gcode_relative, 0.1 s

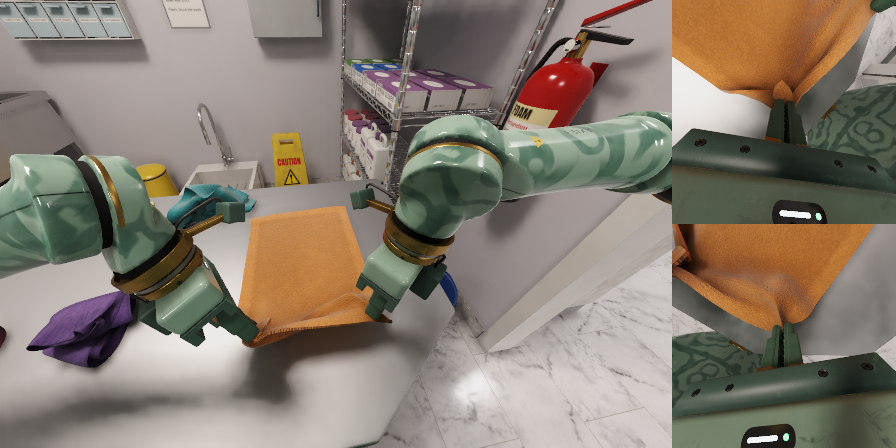R 371 -99 915, -6 22 -97, 65 -74 -20, 4. L 372 81 916, -12 -35 -93, -82 -49 29, 3. Base. Head -10 42. Camera 224 -14 1218, 73 -13 -67, -17 -98 0

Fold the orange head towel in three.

T1 G91 G1 X4.5 Y0.2 Z2.9 A0.9 B0.8 C-0.7 S1.4
T2 G91 G1 X3.6 Y0.5 Z3.5 A0.4 B0.7 C3.8 S1.3
